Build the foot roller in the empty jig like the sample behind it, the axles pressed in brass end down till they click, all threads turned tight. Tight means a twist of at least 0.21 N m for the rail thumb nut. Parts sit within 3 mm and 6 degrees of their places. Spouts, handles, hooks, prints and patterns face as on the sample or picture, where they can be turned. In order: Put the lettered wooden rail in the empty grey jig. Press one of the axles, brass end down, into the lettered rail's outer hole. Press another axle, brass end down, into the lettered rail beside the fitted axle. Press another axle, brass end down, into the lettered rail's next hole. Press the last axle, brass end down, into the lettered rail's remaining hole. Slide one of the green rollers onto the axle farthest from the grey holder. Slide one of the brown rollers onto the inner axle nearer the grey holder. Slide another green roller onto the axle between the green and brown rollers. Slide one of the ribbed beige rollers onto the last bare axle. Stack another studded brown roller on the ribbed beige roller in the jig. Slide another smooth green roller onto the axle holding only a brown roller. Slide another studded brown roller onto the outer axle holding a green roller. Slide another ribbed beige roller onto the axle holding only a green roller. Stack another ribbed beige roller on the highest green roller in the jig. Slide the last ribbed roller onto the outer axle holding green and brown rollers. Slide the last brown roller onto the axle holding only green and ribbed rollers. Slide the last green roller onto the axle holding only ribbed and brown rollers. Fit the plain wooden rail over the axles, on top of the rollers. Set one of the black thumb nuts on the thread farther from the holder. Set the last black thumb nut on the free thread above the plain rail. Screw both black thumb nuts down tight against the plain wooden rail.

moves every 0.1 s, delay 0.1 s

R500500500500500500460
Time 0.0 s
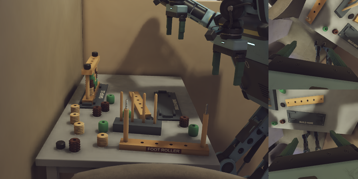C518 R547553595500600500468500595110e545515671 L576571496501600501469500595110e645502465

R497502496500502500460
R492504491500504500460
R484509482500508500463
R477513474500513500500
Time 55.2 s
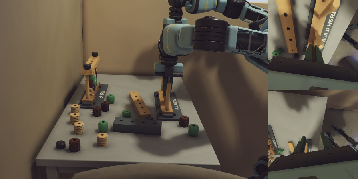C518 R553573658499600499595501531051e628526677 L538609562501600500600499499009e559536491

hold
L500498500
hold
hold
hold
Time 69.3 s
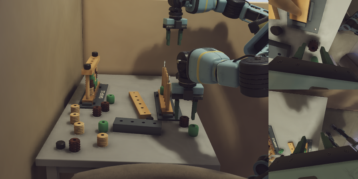C518 R553572658499600499595501531051e628526677 L553619528500600500600500499050e586557460

L500500499500500499472
hold
L500500500500500500500
hold
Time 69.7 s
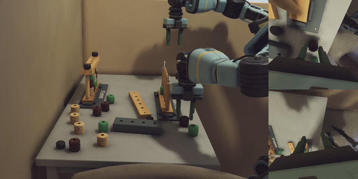C518 R553572658499600499595501531051e628526677 L553619528501600500600499499035e586557460

hold
hold
L500490500
L500479502
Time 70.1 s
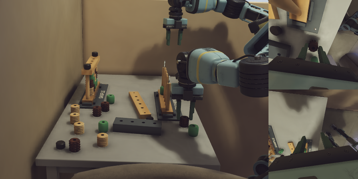C518 R553572658499600499595501531051e628526677 L553619528501600500600499499035e586557460

L499467507
L498456513
L498452520
L499454525
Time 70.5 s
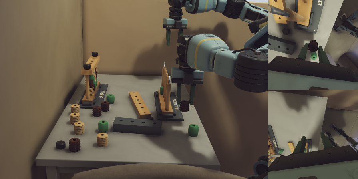C518 R553572657499600499595501531051e628526677 L552603532501600500600499499035e584554461

L499457531e474467523
L499461537
L497468543
L492475547
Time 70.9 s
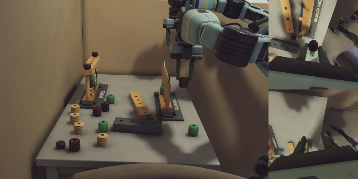C518 R553572657499600499595501531051e628526677 L551585546501600499600499499035e573539471

L486484548
L480491546e479476544
L478496538e483486538
L479500528
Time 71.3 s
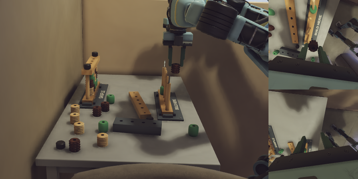C518 R553572658499600499595501531051e628526677 L544578567501600499600499499035e562524490

L484501517
L490500509
L495500503
hold
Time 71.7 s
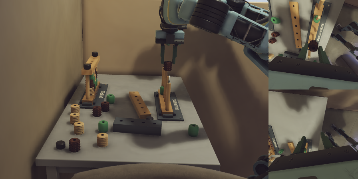C518 R553572658499600499595501531051e628526677 L538578574501600500600499499035e559522500

hold
hold
hold
L500505500
L500510500
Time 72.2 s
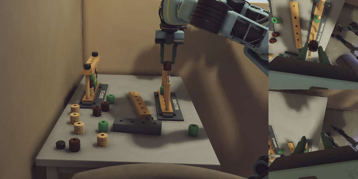C518 R553572658499600499595501531051e628526677 L538578574501600500600499499035e559522500

L500513500
L500514500
L500520500
L500528500
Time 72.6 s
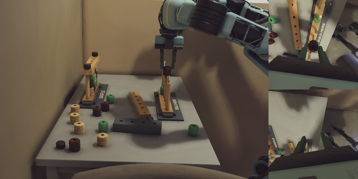C518 R553572658499600499595501531051e628526677 L538585574501600500600499499035e558523500

L500533500
L500534500e495514500
L500534500e495514501
L500532500e495513503
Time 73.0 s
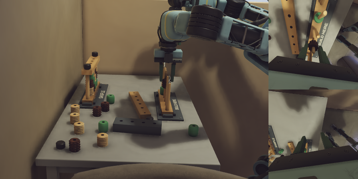C518 R553572658499600499595501531051e628526677 L538599574501600500600499499035e556528501

L500525500
L500517500
L501509500
hold
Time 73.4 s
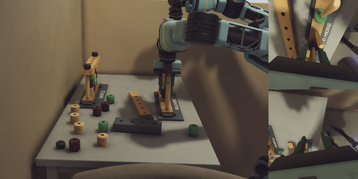C518 R553573658499600499595501531051e628526677 L538609574501600500600499499035e554532502

hold
hold
L500499500500500500512
hold
L500500500
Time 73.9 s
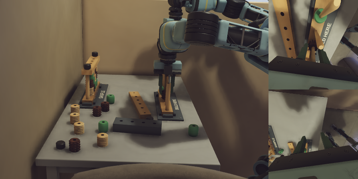C518 R553572658499600499595501531051e628526677 L539609574501600500600499499043e554533502

hold
L500496500
L500488500
L500477500
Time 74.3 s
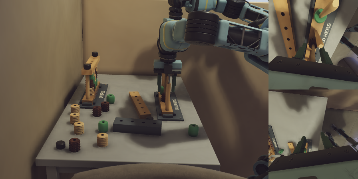C518 R553572658499600499595501531051e628526677 L539608574501600500600499499047e555532502

L499466500
L500460500
L500461500
L500467500500498500500e504491499
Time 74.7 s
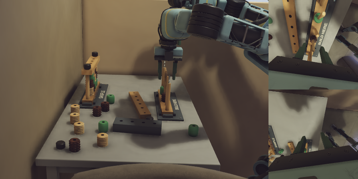C518 R553572658499600499595501531051e628526677 L538593574501600500600499499047e557527500

L500477500500494500500
L500484500500490500500
L500487500500488500500
L500491500499490500500
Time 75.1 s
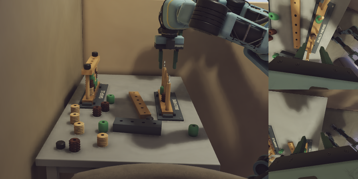C518 R553572657499600499595501531051e628526677 L538583574501600500600499510047e558523500

hold
L500500500500499500500
hold
L500500500
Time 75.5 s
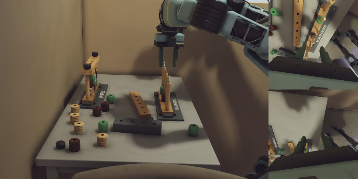C518 R553572658499600499595501531051e628526677 L538581574501600500599500517047e559522500

B501501499
B502506495
B505513490
B508520486
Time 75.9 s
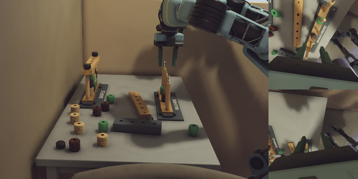C518 R553572658499600498595501530051e628526676 L537581575500600499599500515047e557522500

B510526482
B511530478
B512532476
B512532476
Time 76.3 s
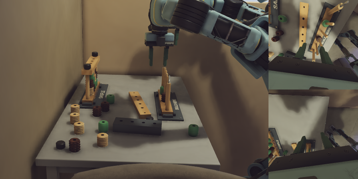C518 R548572658499600499597501524051e625526672 L527581575500600500600500510047e544522500

B512531476
B512530477
B511527480
B508522484
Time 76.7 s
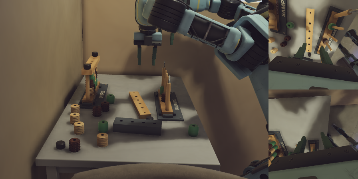C518 R542572658499600499598501517051e620526667 L515581577501600500600499502047e527522502

B506516488
B504509493
hold
hold
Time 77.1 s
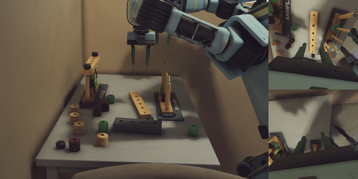C518 R539572658499600499599501514051e617526664 L510581579501600500600499499047e518522503

hold
hold
hold
hold
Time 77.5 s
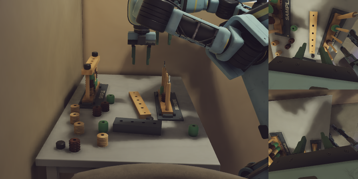C518 R540572659499600499599501514051e617526665 L511581579500600500600500499047e518522503

hold
L494504501500500500503
L485508502
L473511504
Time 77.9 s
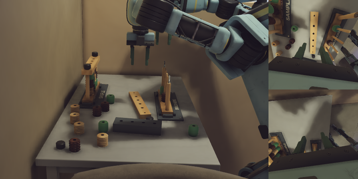C518 R540572659499600499599501514051e617526665 L509582579501600499600499499050e518522503

L464512505
L459515506
L457520506
L461526505
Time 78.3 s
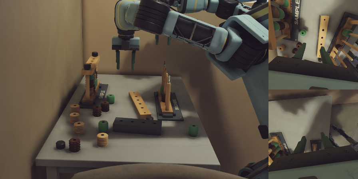C518 R540572659499600499599501514051e617526665 L493588581501600499600499499050e516525508

L467531504
L478535503
L487537502
L494532501
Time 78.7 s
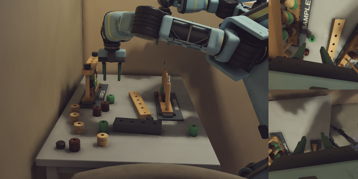C518 R540572659499600499599501514051e617526665 L480603583501600499600499499050e513531515

L499527500e497513502
L500518500e498512499
L500511500e499507499
L500505500e500501500
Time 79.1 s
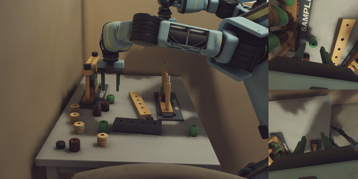C518 R540573659499600499599501514051e617526665 L479613583501600499600499499050e512537517

hold
hold
hold
hold
L500506500
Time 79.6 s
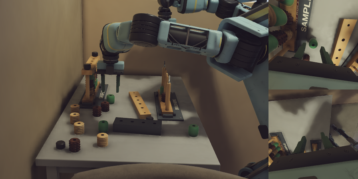C518 R540572659499600499599501514051e617526665 L479614583500600499600500499050e512537517

L500513499
L500515499
L500511500
L501506500
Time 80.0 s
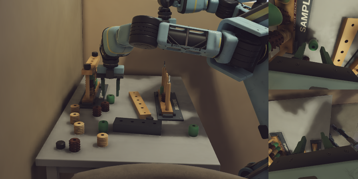C518 R540573659499600499599501514051e617526665 L479618582500600499600500499050e512539518

hold
L500501500
L500500500500500500473
L500500500
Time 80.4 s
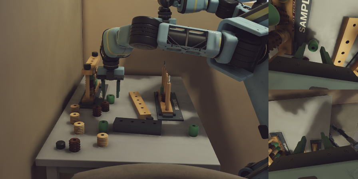C518 R540572659499600499599501514051e617526665 L480620582500600499600500499050e512539518

hold
hold
hold
hold
L500490500
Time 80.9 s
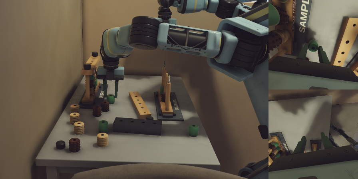C518 R540572659499600499599501514051e617526665 L480620582500600499600500499035e512539518

L500479500
L500466500
L501456500
L508454501
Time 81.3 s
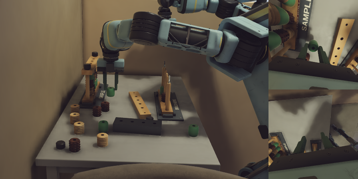C518 R540572659499600499599501514051e617526665 L480608582500600500600500499035e512536516

L518459501
L530464502
L540468502e505488487
L547474502500500499500e505489488
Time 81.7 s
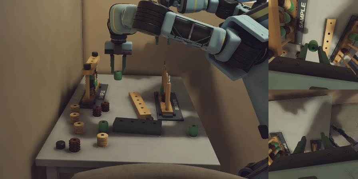C518 R540572659499600499599501514051e617526665 L490591583500600500600500499035e515527512

L550480502
L553484503
L553486503
L553489503
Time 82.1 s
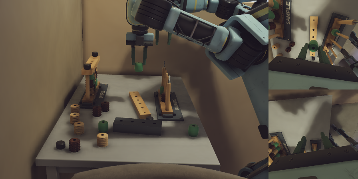C518 R540572659499600499599501514051e617526665 L512582584500600500600500499035e517521508

L552492502
L545494502e503491506
L536496503e502494507
L524499502
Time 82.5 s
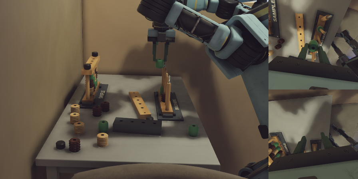C518 R540572659499600499599501514051e617526665 L533578585500600500600500499035e519516510

L514500501
L507500500
L502500500
hold
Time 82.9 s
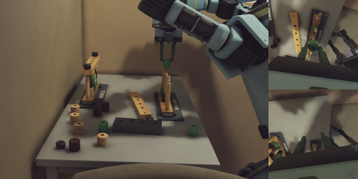C518 R540572659499600499599501514051e617526665 L538578585501600500600499499035e520514511

hold
hold
L500505500
L500510500
L500512500
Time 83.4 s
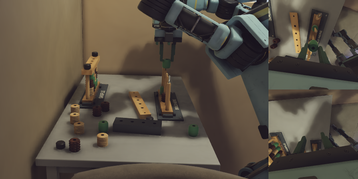C518 R540572659499600499599501514051e617526665 L538579585501600500600499499035e520514512

L500514500
L500521500
L500528500
L500532500
